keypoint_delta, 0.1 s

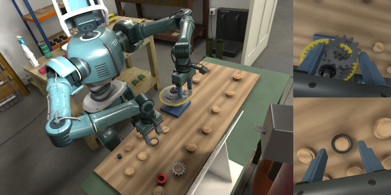R -92 714 560, 1 100 0, -74 1 -68, 56. L 75 603 710, 1 100 0, -68 0 -73, 63. Base. Camera 774, -11 65 75, 99 17 0

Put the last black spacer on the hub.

R500500500500499500500499500 L475492540494500513492500499 B500500500
